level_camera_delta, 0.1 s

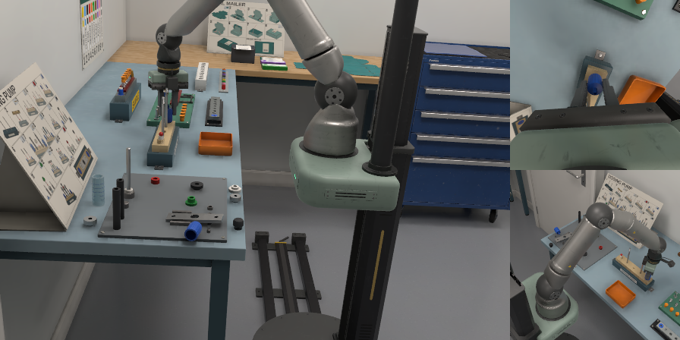R -228 511 1712, 0 100 0, 90 0 43, 28. Base. Camera 598, 3 37 93, 100 -7 0

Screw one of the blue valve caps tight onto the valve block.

R500501500500556500492 B500500500
